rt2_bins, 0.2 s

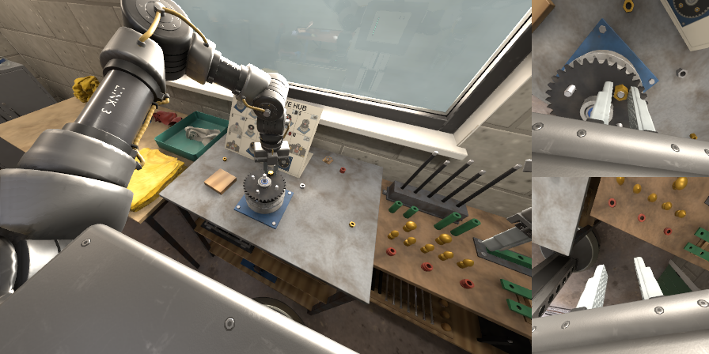R 430 -360 251, 0 0 -100, 54 -84 0, 39. L 537 182 130, 0 0 -100, 46 -89 0, 22. Base. Head 22 49. Camera 123 30 605, 61 25 -75, 38 -92 0

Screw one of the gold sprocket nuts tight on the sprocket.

0 128 128 128 128 128 128 165 128 128 128 128 128 135 183 128 128 128 128 128
